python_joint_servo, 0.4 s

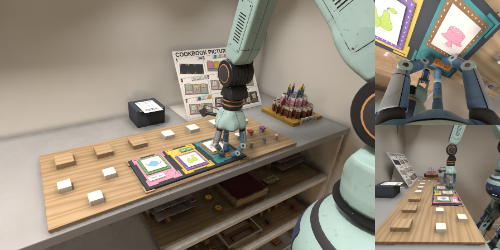R joints 15 29 126 6 18 83, 354 -103 36, 0 0 -100, -24 -97 0, 21, tips 0 -18 146, 16 9 147, -16 10 146. Torso joints 280. Base. Camera -33 477 460, 63 -64 -44, -71 -71 2
arm.servo_j([0.262, 0.503, 2.202, 0.104, 0.311, 1.454])
arm.gripper.move(0.021)
arm.move_thumb(0.000, -0.018, 0.146)
arm.move_index(0.016, 0.009, 0.147)
arm.move_middle(-0.016, 0.010, 0.146)
torso.move(0.280)
base.move(0.000, 0.000, 0.000)

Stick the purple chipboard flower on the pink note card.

arm.servo_j([0.263, 0.474, 2.206, 0.097, 0.337, 1.460])
arm.move_thumb(0.000, -0.018, 0.147)
arm.move_middle(-0.016, 0.009, 0.146)
